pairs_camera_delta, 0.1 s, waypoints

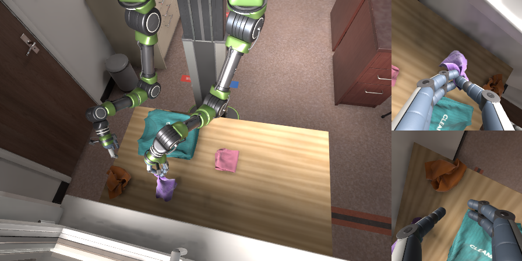R -420 109 1169, 8 59 80, -29 -76 58, 40, tips 0 -29 146, 12 28 147, -12 28 147. L -163 189 1011, 4 68 74, -97 19 -12, 0, tips 0 5 145, 12 -5 147, -12 -7 147. Base. Camera 2022, -11 -44 -89

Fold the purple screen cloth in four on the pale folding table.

R: position x=+0 y=+0 z=+0 rotation rx=-0.1 ry=-0.2 rz=-0.1 grip=-1 thumb thumb_x=+0 thumb_y=+0 thumb_z=+0 index index_x=+0 index_y=+1 index_z=+0 middle middle_x=+0 middle_y=+1 middle_z=+0 | L: position x=+27 y=-22 z=-46 rotation rx=-4.5 ry=-4.4 rz=-3.1 thumb thumb_x=+0 thumb_y=-18 thumb_z=-9 index index_x=+0 index_y=+15 index_z=-7 middle middle_x=+0 middle_y=+14 middle_z=-6 | base forward=+0 left=+0 turn_left=+0.0
